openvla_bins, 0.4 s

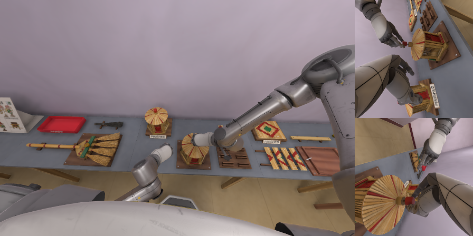R 116 127 705, -5 2 100, -100 6 -5, 9, tips 16 33 135, 17 69 136, 7 47 70, -11 45 63. L -87 182 677, -31 1 95, -89 36 -29, 42, tips 12 -11 134, 16 -91 136, 7 -47 80, -11 -43 71. Base. Camera 856, 0 -63 -78

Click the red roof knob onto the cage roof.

129 132 133 128 128 128 0 128 126 129 127 131 129 128 128 128 128 128 129 128 128 128 128 128 128 104 128 128 128 128 128 128 128 128 128 128 128 128 128 128 128
